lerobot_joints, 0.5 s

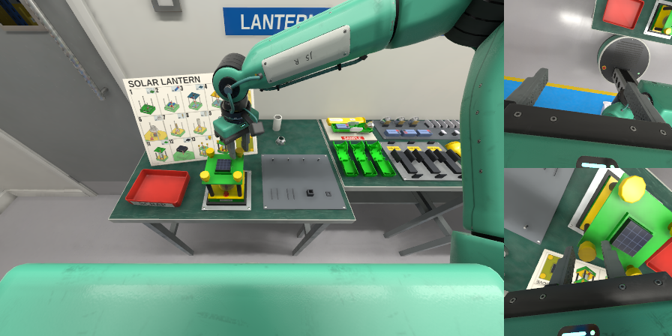R joints 123 10 -114 105 -61 66 40, 477 40 152, 0 1 -100, -67 75 1, 38. L joints 20 144 7 89 146 -115 5, 306 467 565, 0 0 -100, 0 -100 0, 110. Torso joints 531. Base. Head 0 52. Camera 128 2 515, 62 0 -79, 0 -100 0
{"right_j1.pos": 122.6, "right_j2.pos": 9.9, "right_j3.pos": -114.5, "right_j4.pos": 105.0, "right_j5.pos": -61.3, "right_j6.pos": 66.3, "right_j7.pos": 40.2, "right_grip.pos": 35, "left_j1.pos": 20.4, "left_j2.pos": 143.9, "left_j3.pos": 6.7, "left_j4.pos": 88.7, "left_j5.pos": 145.8, "left_j6.pos": -115.2, "left_j7.pos": 5.2, "left_grip.pos": 100, "t1.pos": 530.7, "forward.pos": 0.0, "left.pos": 0.0, "turn_left.pos": 0.0, "pan.pos": 0.1, "tilt.pos": 51.9}

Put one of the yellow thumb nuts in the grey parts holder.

{"right_j1.pos": 132.3, "right_j2.pos": 4.4, "right_j3.pos": -124.9, "right_j4.pos": 105.0, "right_j5.pos": -49.5, "right_j6.pos": 56.8, "right_j7.pos": 101.8, "right_grip.pos": 35, "left_j1.pos": 20.3, "left_j2.pos": 144.0, "left_j3.pos": 6.8, "left_j4.pos": 88.5, "left_j5.pos": 145.9, "left_j6.pos": -115.3, "left_j7.pos": 5.1, "left_grip.pos": 100, "t1.pos": 529.6, "forward.pos": 0.0, "left.pos": 0.1, "turn_left.pos": 0.0, "pan.pos": 0.1, "tilt.pos": 51.9}
